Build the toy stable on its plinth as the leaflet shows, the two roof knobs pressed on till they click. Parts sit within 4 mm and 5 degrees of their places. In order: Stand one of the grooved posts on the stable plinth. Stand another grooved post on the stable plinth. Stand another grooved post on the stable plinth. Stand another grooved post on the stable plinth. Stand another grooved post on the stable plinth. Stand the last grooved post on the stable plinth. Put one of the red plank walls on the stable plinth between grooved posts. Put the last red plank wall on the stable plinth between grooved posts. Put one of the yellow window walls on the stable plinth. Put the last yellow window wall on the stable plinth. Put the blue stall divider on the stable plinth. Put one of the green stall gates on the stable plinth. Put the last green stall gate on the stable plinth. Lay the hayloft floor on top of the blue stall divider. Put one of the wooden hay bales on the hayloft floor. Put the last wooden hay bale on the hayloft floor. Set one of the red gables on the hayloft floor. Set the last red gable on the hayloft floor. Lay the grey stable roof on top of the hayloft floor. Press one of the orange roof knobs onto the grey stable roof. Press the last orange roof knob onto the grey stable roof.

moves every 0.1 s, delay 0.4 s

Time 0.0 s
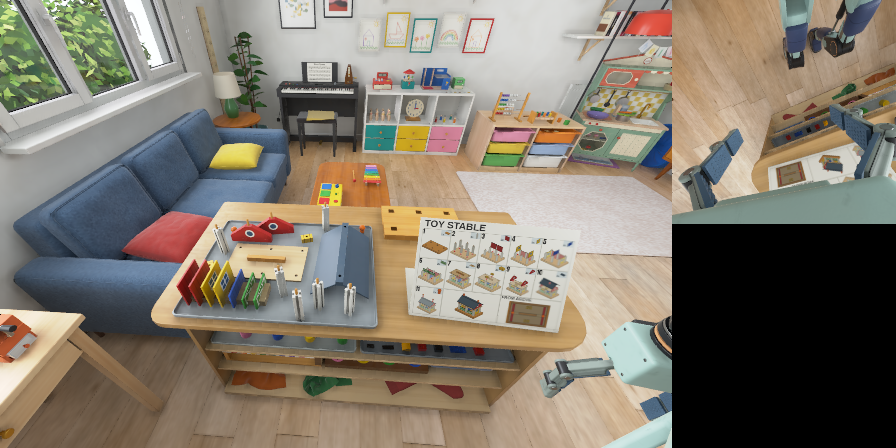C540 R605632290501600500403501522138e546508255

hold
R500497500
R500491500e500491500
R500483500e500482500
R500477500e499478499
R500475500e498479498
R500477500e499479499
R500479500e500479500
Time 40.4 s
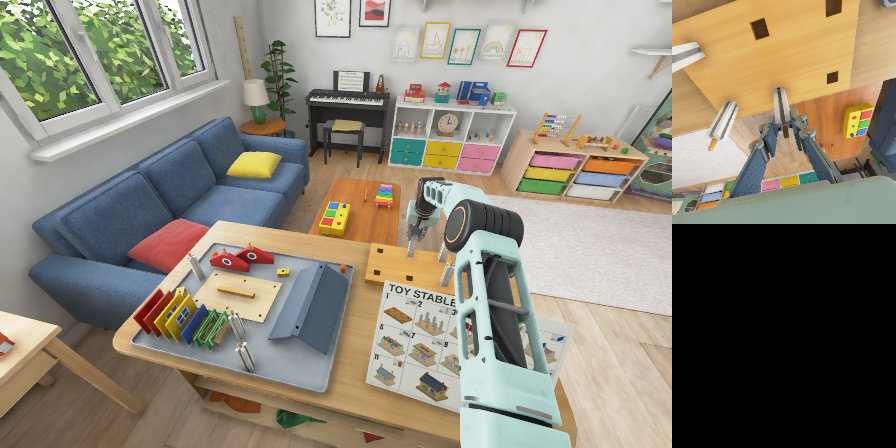C540 R571671439508594533403500523023e556577334

hold
R500501500
hold
hold
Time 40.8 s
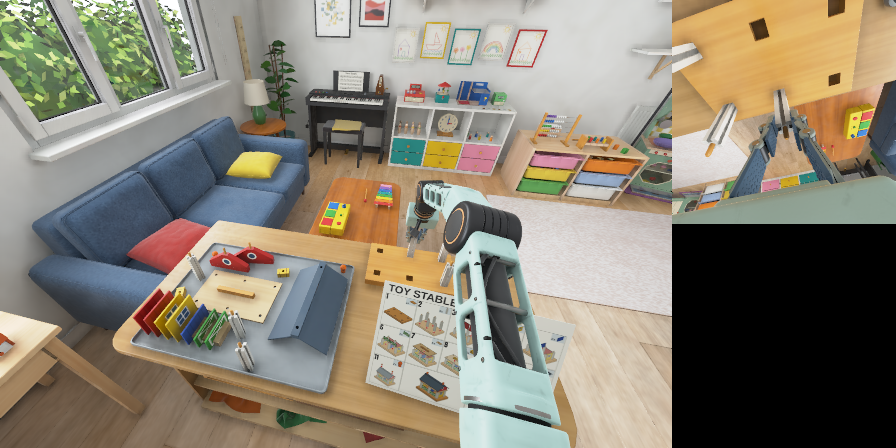C540 R571674439508594533403500523023e556578334

R500501500500500500512
hold
hold
hold
hold
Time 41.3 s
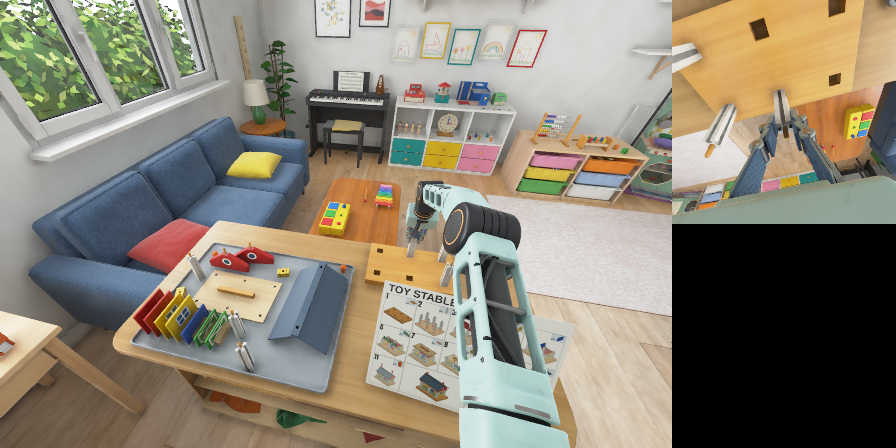C540 R571674439508594533403500523023e556578334

hold
R500496500
R500489500
R498478498
R495467496e503475492
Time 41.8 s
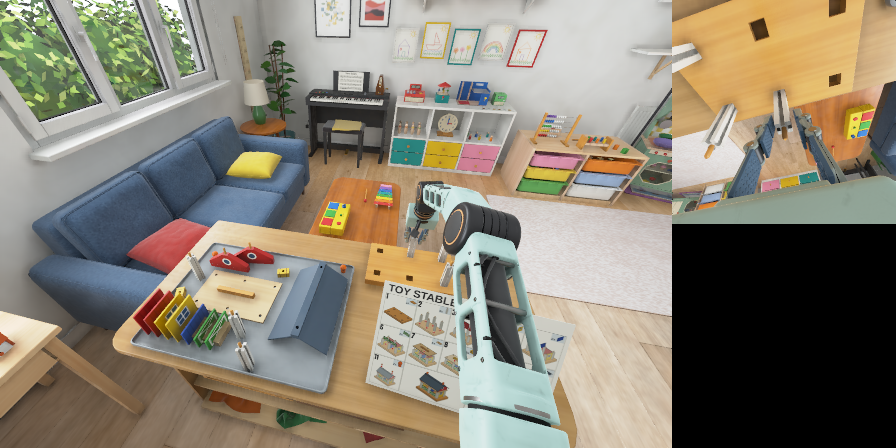C540 R571674439508594533403500523035e556578334

R486464489500499500505e500464488
R474469480
R463479473499498501500
R458488469499498500500
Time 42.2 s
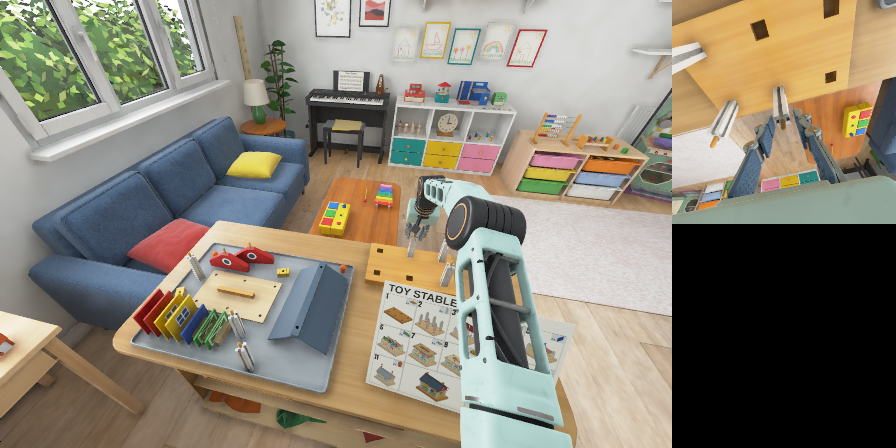C540 R571668438508594533403500523035e556575333

R457495467499498500500
R455497466
R456498466499498500500
R457498467498498500500
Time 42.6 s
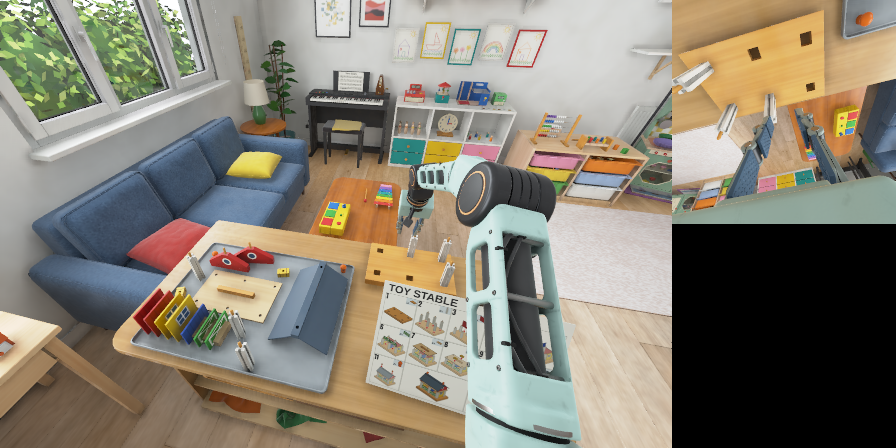C540 R558656429507594534402500521040e553556327

R457498467496498501500
R456498467495498501500
R455498467494498501500
R455498466494498501500
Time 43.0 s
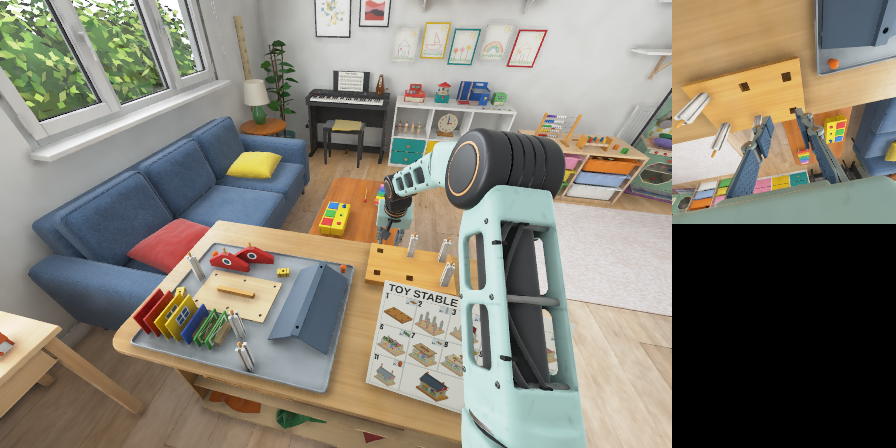C540 R539654414507594534402500518040e543542319

R456498466494498501500
R456498466494498501500
R456499467494498501500
R456498468494498501500
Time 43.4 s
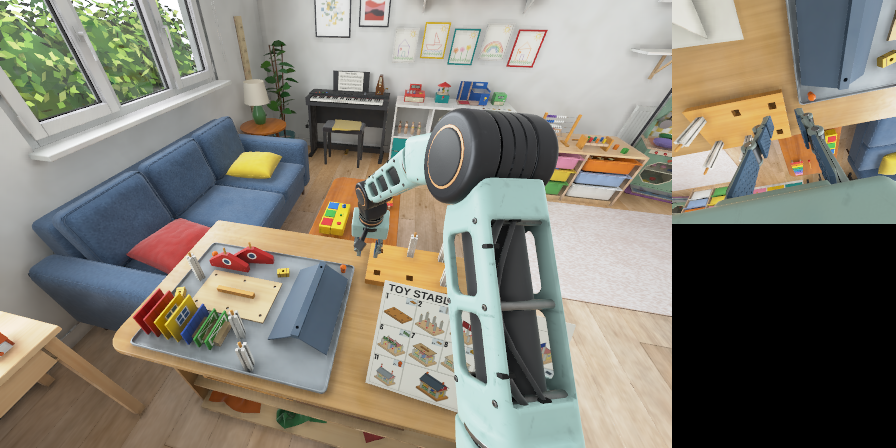C540 R519654400505596528401500515040e534535313

R456498467494498501500
R456498467494498501500
R456498466494498501500
R456498466494498500500
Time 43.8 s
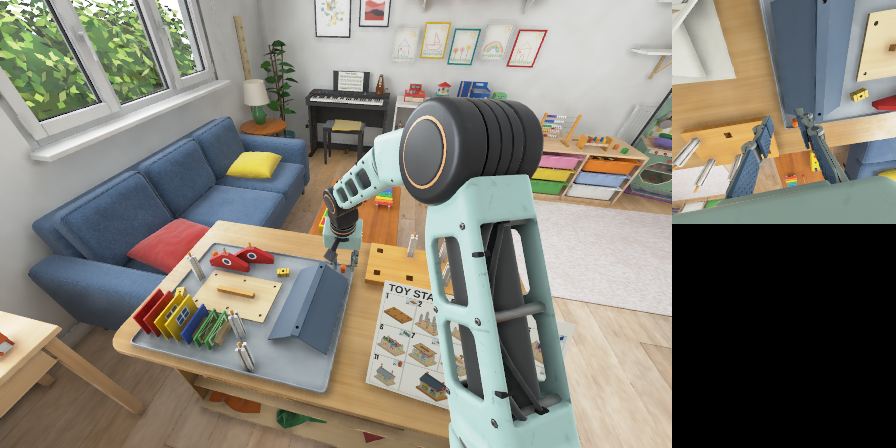C540 R500653385503598520401500512040e526531308

R456498467494498500500
R455498467494498501500e486502497
R456499467495498501500e486503498
R456498467495498501500
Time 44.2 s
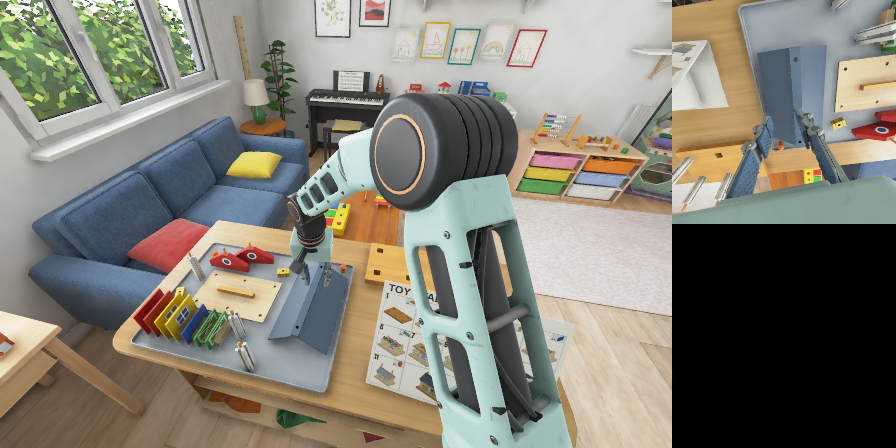C540 R481652370501599512400500509040e518529304

R455498466495498501500
R457498467
R458502468498498500500
R459508469499498500500
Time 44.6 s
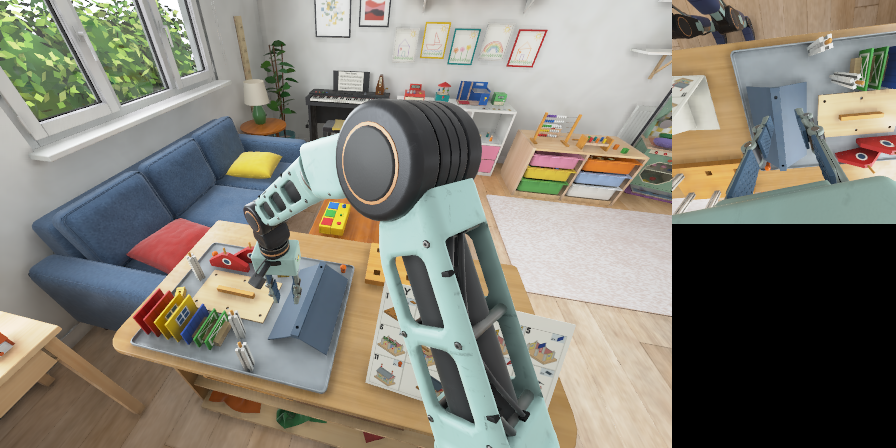C540 R461651356500600504400500506040e511530302

R467516475
R479522484500499500500
R490522493
R496518498
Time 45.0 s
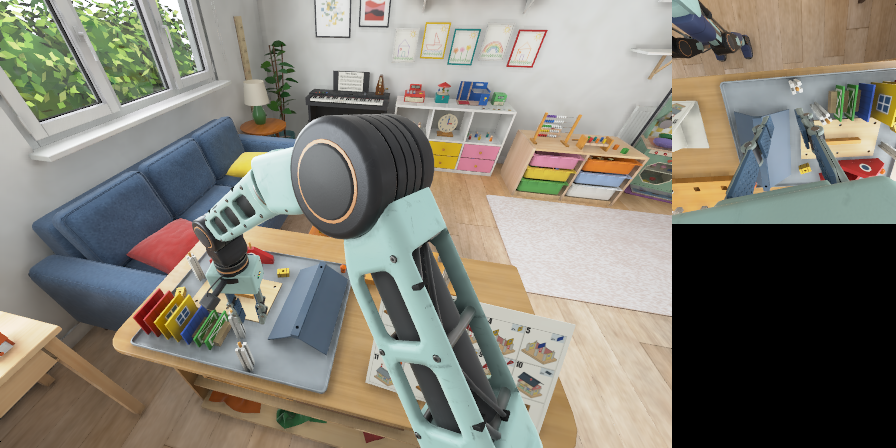C540 R442651342500600500400500504040e502531300

R500510500
hold
hold
R500500500
